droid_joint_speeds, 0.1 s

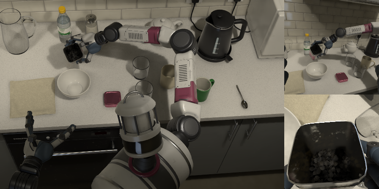R joints 123 54 46 84 -44 -27 9, 713 -318 140, 61 45 -65, 79 -27 55, 68, tips 0 -47 145, 23 39 147, 0 39 147, -23 39 147. L joints 145 78 64 144 -67 -10 93, 403 92 385, 43 -90 -7, -90 -44 3, 126, tips 0 76 145, 23 -74 147, 0 -74 147, -23 -74 147. Torso joints 216. Camera -253 515 1695, 32 -46 -83, -77 -63 5

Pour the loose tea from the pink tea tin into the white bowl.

[0.07, -0.11, -0.08, 0.12, -0.30, 0.12, -0.28, 0.58, 0.000, 0.000, 0.000, 0.000, 0.000, 0.000, 0.000, 0.000, 0.000, 0.000, 0.000, 0.000, -0.03, 0.01, 0.02, -0.01, 0.04, -0.01, -0.05, 0.00, 0.000, 0.000, 0.000, 0.000, 0.000, 0.000, 0.000, 0.000, 0.000, 0.000, 0.000, 0.000, 0.000]
